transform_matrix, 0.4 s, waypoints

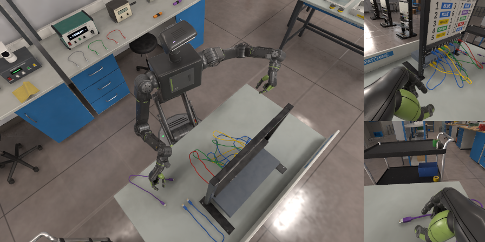R 542 -384 98, 63 -3 -77, -4 -100 1, 14, tips 15 26 124, 15 67 125, 6 43 74, -10 40 66, -22 39 59. L 332 422 283, -11 -63 -77, -99 17 1, 14, tips 15 -26 124, 15 -67 126, 7 -44 74, -10 -40 66, -21 -39 60. Base. Camera 859 -321 1322, -46 18 -87, 45 89 -6
right matrix: 0.772 -0.038 0.635 0.542 -0.022 -0.999 -0.033 -0.384 0.635 0.012 -0.772 0.098; gripper: 0.014; thumb: 0.015 0.026 0.124; index: 0.015 0.067 0.125; middle: 0.006 0.043 0.074; ring: -0.010 0.040 0.066; little: -0.022 0.039 0.059
left matrix: -0.123 -0.986 -0.113 0.332 -0.757 0.167 -0.631 0.422 0.641 0.008 -0.767 0.283; gripper: 0.014; thumb: 0.015 -0.026 0.124; index: 0.015 -0.067 0.126; middle: 0.007 -0.044 0.074; ring: -0.010 -0.040 0.066; little: -0.021 -0.039 0.060
base: 0.000 0.000 0.000

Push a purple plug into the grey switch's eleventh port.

right matrix: 0.698 0.434 0.569 0.514 0.336 -0.901 0.275 -0.364 0.632 -0.001 -0.775 0.096; little: -0.021 0.039 0.058
left matrix: -0.123 -0.986 -0.113 0.331 -0.758 0.167 -0.631 0.421 0.641 0.008 -0.768 0.284; middle: 0.007 -0.044 0.075; ring: -0.010 -0.040 0.065
